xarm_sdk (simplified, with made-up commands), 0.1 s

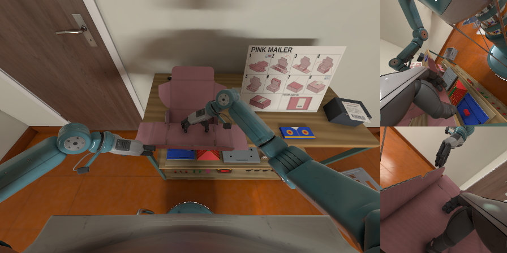R 491 -26 776, 1 1 -100, 3 100 1, 84, tips 15 -4 124, 21 94 126, 5 95 125. L 364 189 810, 28 -7 -96, 4 100 -7, 49, tips 15 -15 124, 22 -79 126, 4 -79 125. Base. Head 0 56. Camera 157 0 1300, 56 0 -83, 0 -100 0
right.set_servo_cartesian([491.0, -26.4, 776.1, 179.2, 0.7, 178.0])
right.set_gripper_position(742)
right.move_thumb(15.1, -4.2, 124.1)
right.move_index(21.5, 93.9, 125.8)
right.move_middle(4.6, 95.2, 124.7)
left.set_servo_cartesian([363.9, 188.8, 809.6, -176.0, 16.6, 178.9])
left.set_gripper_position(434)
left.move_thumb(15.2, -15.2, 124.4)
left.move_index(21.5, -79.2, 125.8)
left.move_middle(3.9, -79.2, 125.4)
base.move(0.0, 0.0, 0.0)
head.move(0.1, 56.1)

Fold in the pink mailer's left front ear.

right.set_servo_cartesian([489.0, -28.9, 763.1, 180.2, 0.1, 178.1])
right.set_gripper_position(609)
right.move_thumb(15.2, 0.8, 125.2)
right.move_index(20.4, 93.9, 125.8)
right.move_middle(4.5, 95.1, 125.7)
left.set_servo_cartesian([383.3, 192.0, 781.7, -177.7, 18.0, 175.9])
left.set_gripper_position(441)
left.move_thumb(15.3, -14.6, 124.5)
left.move_index(21.5, -79.6, 125.9)
left.move_middle(3.9, -79.4, 125.4)
base.move(0.1, -0.1, 0.0)
head.move(0.1, 56.0)
